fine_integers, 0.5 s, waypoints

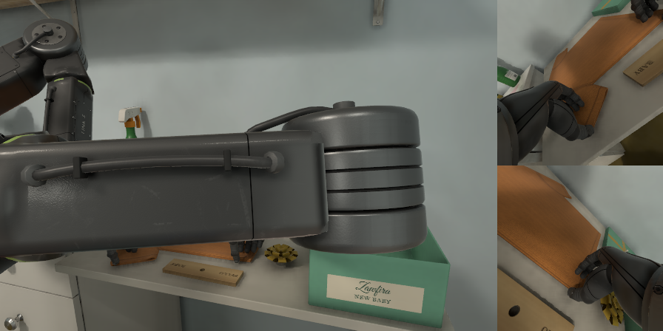R 490 -153 16, 0 0 -100, 93 36 0, 26, tips 13 20 105, 17 58 105, 4 59 105, -10 59 102, -23 61 92. L 345 34 16, 0 0 -100, -94 -35 0, 36, tips 13 -15 104, 18 -63 105, 4 -64 106, -10 -65 102, -23 -66 92. Base. Camera 58 -526 326, 76 61 -22, 62 -78 -2
48953,-15315,1558,17832,25858,24,2574,1275,2008,10456,1719,5803,10539,356,5881,10518,-1022,5935,10217,-2292,6082,9182,34470,3391,1632,-25784,17937,15,3574,1257,-1516,10438,1757,-6347,10520,354,-6352,10554,-1022,-6463,10215,-2332,-6578,9155,0,0,0

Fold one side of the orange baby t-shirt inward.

48965,-15334,1252,17825,25856,18,2604,1298,2045,10464,1716,5822,10542,359,5888,10515,-1026,5987,10219,-2285,6067,9181,34467,3357,1350,-25787,17934,10,3555,1270,-1484,10442,1754,-6366,10522,357,-6418,10507,-1028,-6529,10210,-2320,-6651,9156,24,1,0
